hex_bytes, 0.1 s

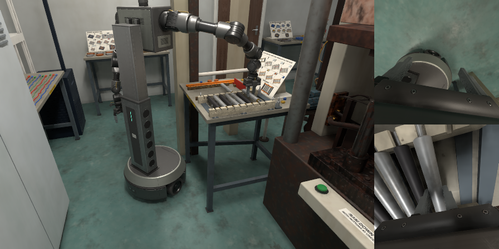R 433 621 1553, 0 100 0, 96 0 27, 29. L -631 987 1938, 0 100 0, 49 0 87, 110. Base. Camera 1549, -1 48 88, 100 2 0

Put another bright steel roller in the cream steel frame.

8037FE839800800800CED800800800800800800000800800800
